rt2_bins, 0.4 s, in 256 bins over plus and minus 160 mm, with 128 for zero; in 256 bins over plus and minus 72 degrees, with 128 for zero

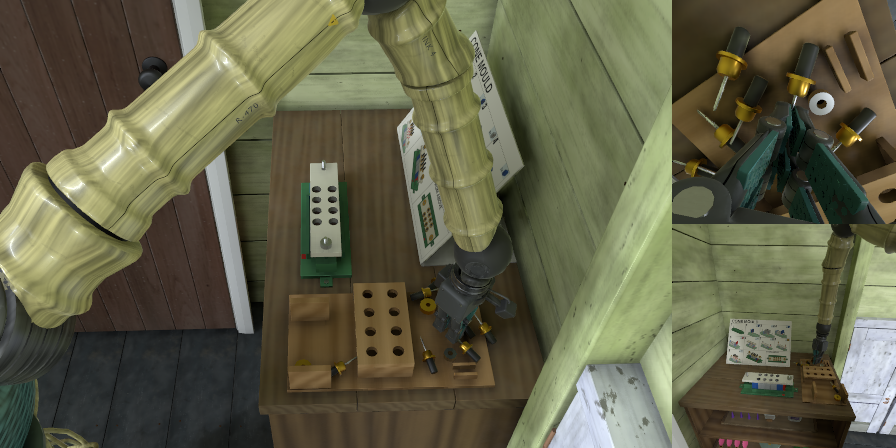R 520 -634 863, 3 10 -99, -89 45 1, 1. Base. Camera -162 -662 1852, 63 22 -74, 33 -94 0

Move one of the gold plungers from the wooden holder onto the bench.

0 140 139 157 128 128 125 255 128 128 128
